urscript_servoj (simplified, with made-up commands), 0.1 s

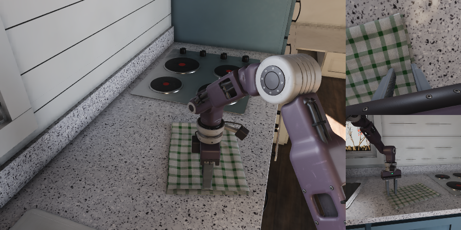R joints 4 42 14 92 -11 48 -49, 554 -10 37, -2 1 -100, -89 46 2, 37. Camera 67 308 642, 76 -34 -56, -41 -91 -1
servoj([0.0724, 0.7348, 0.2393, 1.6073, -0.1992, 0.8383, -0.8487])
rq_move(170)

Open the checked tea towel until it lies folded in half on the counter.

servoj([0.0667, 0.7339, 0.2356, 1.6215, -0.1992, 0.8242, -0.8422])
